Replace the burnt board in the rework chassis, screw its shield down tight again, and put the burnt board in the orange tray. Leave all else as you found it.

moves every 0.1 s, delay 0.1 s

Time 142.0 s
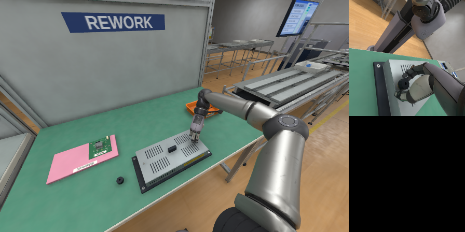C540 R531612345500600500464500407033t513516605i520562605m505562605r491534555e578559306

R499499499500465500500t500509500i500493500m500492500e483497510
R500500499500481500500t500512500i500489500m500488500
R500500499500499500500t500511500i500489500
R500499499500516500500t500504499i499499500m500499499
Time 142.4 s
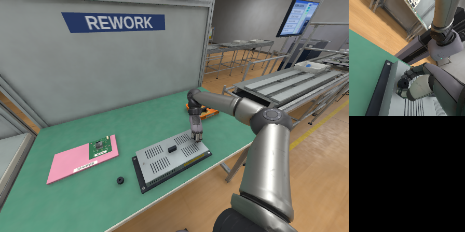C540 R531612345500600500504500400020t513523605i521555605m505555606r491534555e570557310

R500500500500534500500t501510497i499499499m500497498r500500498
R500500500500550500500t502515495i498497498m500495497
R500499499500561500500t502511497i499497499m500495498r500500497
R500499499500566500500t502512496i499493498m499492497
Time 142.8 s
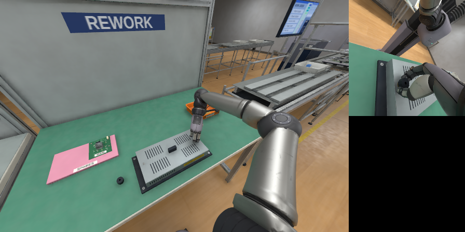C540 R531612345500600500461500408018t512525604i520556605m506556605r491534554e575558308

R500499499500568500500t502514496i499492498m499491497r500500498
R499500499500568500500t502515496i499491498m499490497r500500498
R498500499500568500500t502516495m500490496r500500498
R498500499500568501500r500500498e526570464
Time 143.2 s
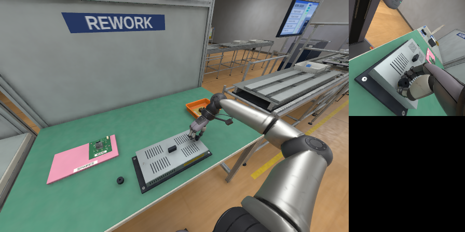C540 R531612345501600500406501466018t512525604i520555605m505555605r491534551e591569296

R498499500500568501500t503516495r500501498
R500499500500569500500
R499499500500569500500
R500499500500568500500m500492497r500501498
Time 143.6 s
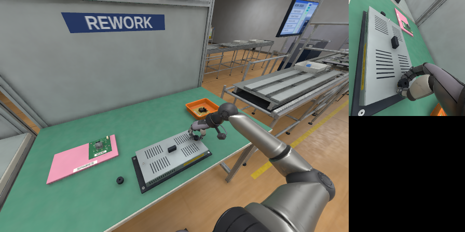C540 R531612345501600499411501546018t512524604i520554605m505554605r491535549e598590285

R499499500501568500500e500499500
R499499500501568500500
R499499500501569500500
R499499500501569500500
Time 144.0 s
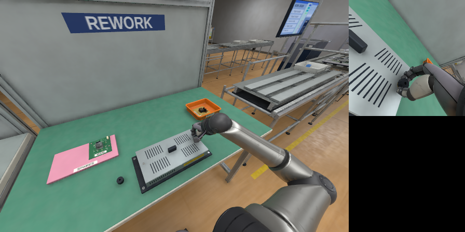C540 R531612345500600499475501597018t513524604i520554605m505555605r491536547e598591283

R499500500501569500500
R500500500501568500500
R500499500501562500500
R500499500501551500500
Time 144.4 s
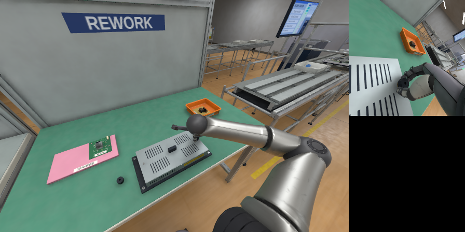C540 R531612345500600499554501584018t513524604i520554605m505554605r491536547e591571296

R499499500500535500500t501509498i499496499m500496499e473471516
R500499500500519500500t499500500i500501500m500501500
R500499500500508500500t500499500i500502500m500502500
Rt500498500i500503500m500503500
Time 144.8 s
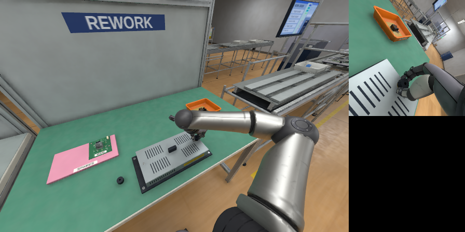C540 R531612345500600500583500556020t512522605i520555605m505555605r491536547e581558303

Rt501497500i500504500m500504500
Rt501494500i500506500m500506500r500499502
Rr500499504
Rt500497500r500498506
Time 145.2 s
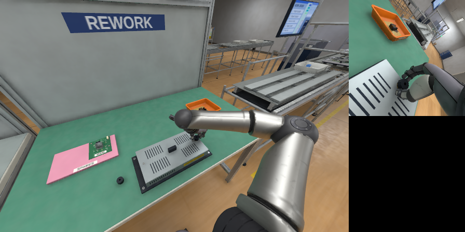C540 R531612345500600500584500555030t513518605i520560605m505560605r491535548e580558303

Rr500499505
R499499499500492500500r500500504
R499499500500480500500r500500503
R500499500500463500500
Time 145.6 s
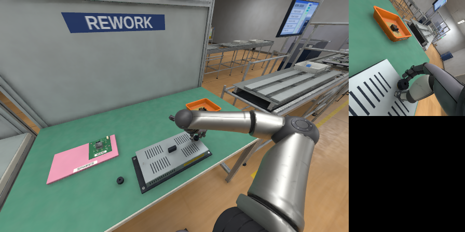C540 R531612345500600500581500559034t513516605i520562605m505562605r491534554e581558303

R500499499500447500500
R499499499500437501500
R499499499501433500500
R499499499501432500500e521573462
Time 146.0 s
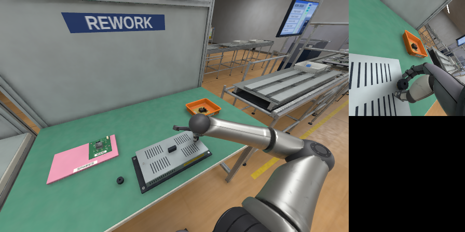C540 R531612345499600499530502595034t513516605i520562605m505562605r491534555e592572295

R499500499501432500500
R500500500501432500500
R500500500501432500500
R500499500501432500500
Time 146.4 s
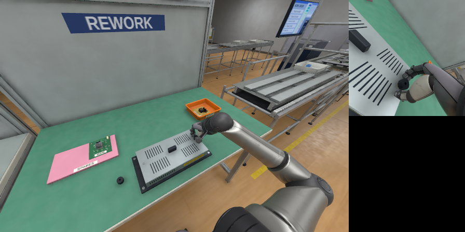C540 R530612345500600499449501586034t513516605i520562605m505562605r491534555e598594283

R500499500501432500500
R499499500501432501500
R499499500501432501500
R499499500500432501500
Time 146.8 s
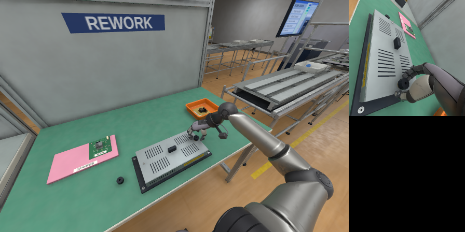C540 R531613345501600499402501521034t513516605i520562605m505562605r491534555e597590286

R499498500500432501500e473437537
R499498500500432501500
R498499500500431501500
R498499500500431501500
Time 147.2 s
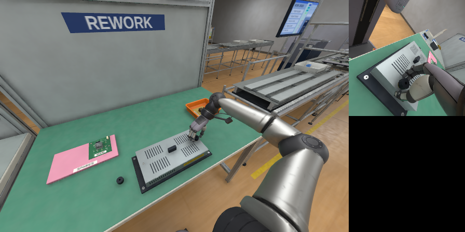C540 R531612345501600500419500442034t513516605i520562605m505562605r491534555e589569298

R498499499500432501500
R498499499500440500500
R499499499500452500500t500503500i499498500m500498500
R499499499500469500500t500512500i499490500m500490500
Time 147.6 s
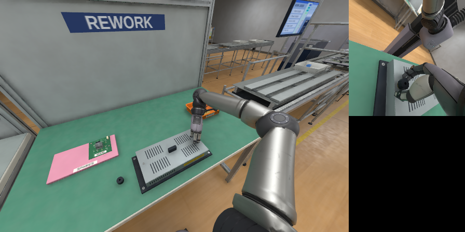C540 R531612345500600500484500401033t513516605i520562605m505562605r491534555e574559308

Rt500512500i500488500m500488500
R500500499500503500500t500505499i500498500m500498500
R500500499501519500500t501510496i499497498m500497498r500500498
R500500500501536500500t501517494i498494498m499495497
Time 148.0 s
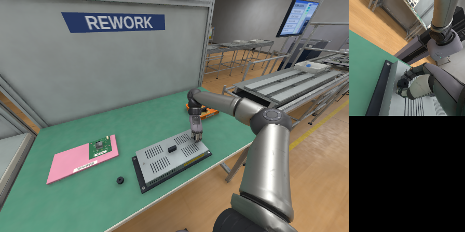C540 R531612345500600500499500400021t513522605i520556606m506556606r491534555e570557311

R500499499500551500500t502517495i499492498m499493497r500500497
R500499499500561500500i499492498m500493497
R499499499500565500500m500492497r500500498
R499499499500565500500r500500498
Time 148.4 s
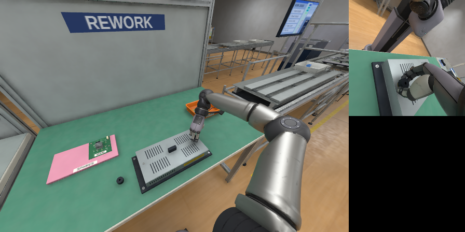C540 R531612345500600500442500419018t512525604i520555605m505556605r491534552e579560305

R499499499500565500500r500500498
R498499499500565501500
R498499499500565501500r500501498e525565466
R498499500500566501500
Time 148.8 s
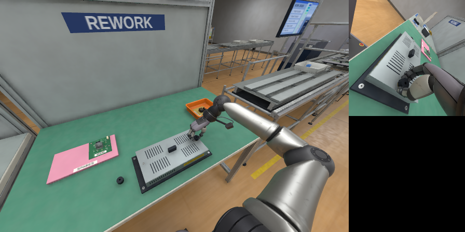C540 R531612345501600500401501485018t512525604i520555605m505555605r491534550e594576293

R499499500499566500500
R499499500500566500500t502517495m500494498r500501498
R499499500500566500500
R499499500500566500500
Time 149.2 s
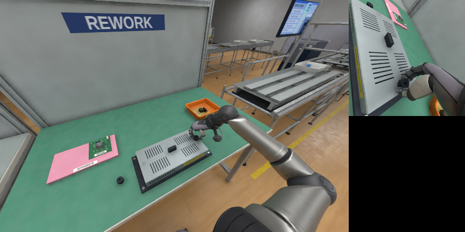C540 R531612345501600499420501561018t512524604i520555605m505555605r491535548e598592283

R499499500500566500500
R499499501501566500500
R499499501501566500500
R499499501501566500500
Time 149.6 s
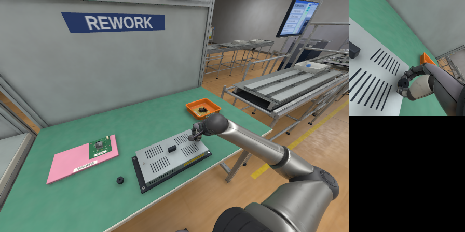C540 R531612345501600499488501599018t512525604i520555605m505555605r491535547e598588285

R500499501501566500500e470438539
R500498501501559500500t505516495r500501499
R501498500501550500500
R500499500501538500500t508516495
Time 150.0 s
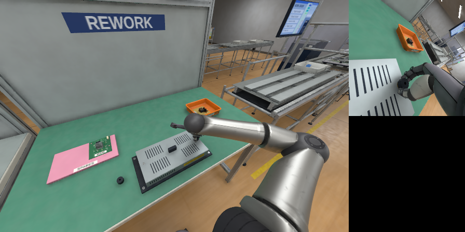C540 R531612345500600499560501580018t509524604i520555605m505555605r491536547e589568298

R500499500500529500500t509517495
R500499500500518500500
hold
R500499500t510517495i498493498
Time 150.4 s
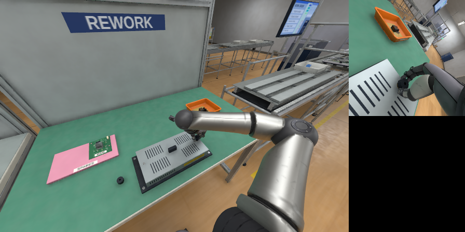C540 R531612345500600500582500557018t509524604i520554605m505555605r491536546e581560303

hold
R499499501500501501500
R499499501t510518494
hold
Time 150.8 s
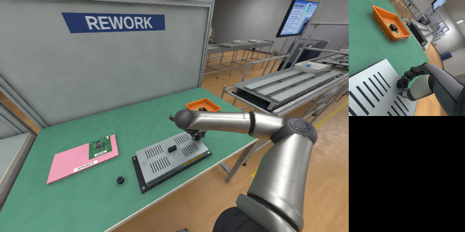C540 R531612345500600500583500556018t510524604i520555605m505554605r491536546e581559304

hold
R499499501500506500500e494490501
R499499501500513501500e486480502
R499499501500520501500e480474503
R499499502500523501500t511518494e480473502
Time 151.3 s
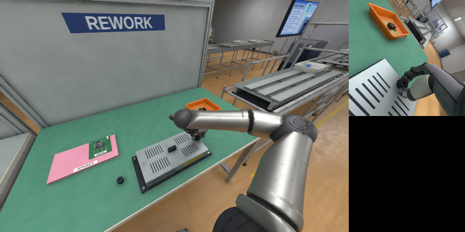C540 R531612345501600500586499550017t510524604i520555605m505553604r491536546e579556304

R499499502500524501500e476473502
R499499502500524501500e475473501
R499499502500524501500e475475500
R499499502500524501500e474477500
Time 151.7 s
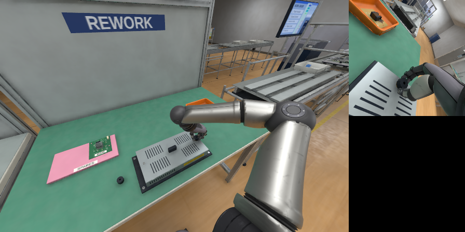C540 R531612345501600500597499525017t509524604i520555605m505553604r491536546e571547305

R499499502500519501500
Ri498491497m499497499
hold
hold
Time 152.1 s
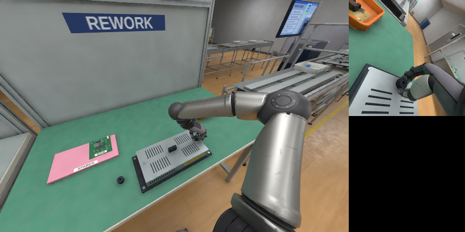C539 R531612344501600500600499502015t508525604i519555605m505552604r491536546e564541305

R499500500500500500500
hold
hold
hold
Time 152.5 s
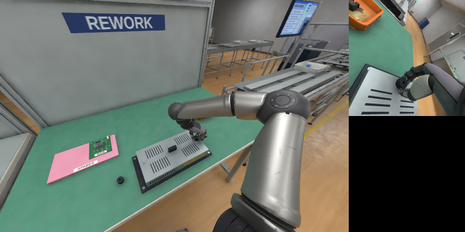C540 R531612344501600500600499502015t508525604i519555605m504551604r491536546e564540305

Rm501500500
R499500500500500500500
hold
hold
hold
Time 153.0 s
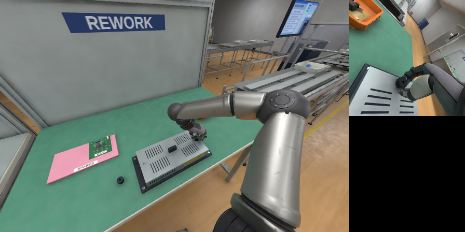C540 R531612344503600500600497502015t509526604i519555605m505551604r491536546e564540305

R500499503500501502500t511515495
R500499505500501503500t505507499i499496499
Rt500499500i500501500
R499498505500501502500t501499500i500502500m500502500
R499490503t502498500i500504500m500504500
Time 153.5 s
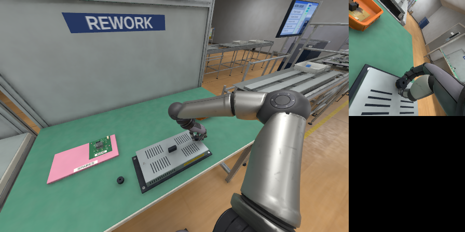C540 R531612344501600500600499501016t507524604i519555605m505551604r491536546e564540305

R498482502500498501500t503498500i500505500m500505500e499490492
R497478500500488501500t504495500i500506500m500508500r500499503e502485486
R496479497500476501500t504496500i501502500m500506501r500499504e509487484
R489484493500462501500t503492500i501506500m500509501r500499504e516493484
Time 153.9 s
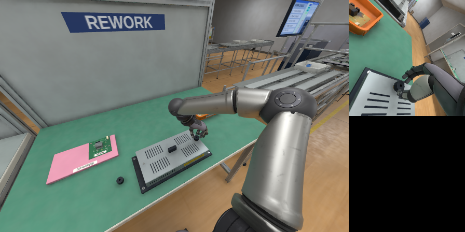C540 R531607345500600500600500504026t509520604i519560605m505557604r491536547e564537302

R480490488500452500500r500499505e520498485
R467494482500447500500r500499504e515499488
R457496476500447500500i500502500m500502500r500499504e512505495
R453498474500448500500e515518505
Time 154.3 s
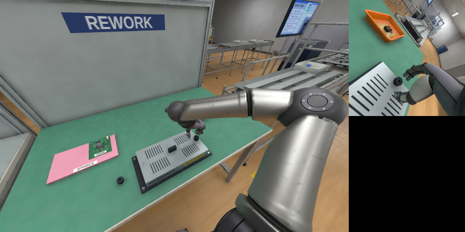C540 R525603342500600500584500554040t512513604i520566605m505565605r491535553e569536297

R455499475500448500500e518528511
R458499477500447500500e519530510
R460499478500446501500e516524505
R459499478499445501500e514518502
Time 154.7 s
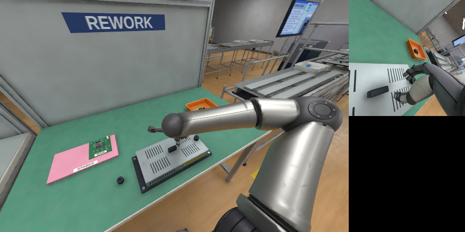C540 R509602333501600500534500594041t512512604i520566605m505566605r491534555e574542299

R459499477499445501500e511514501
R459500477500444501500e508513502
R460500477500444501500e503511503
R459500478500444501500e498508506
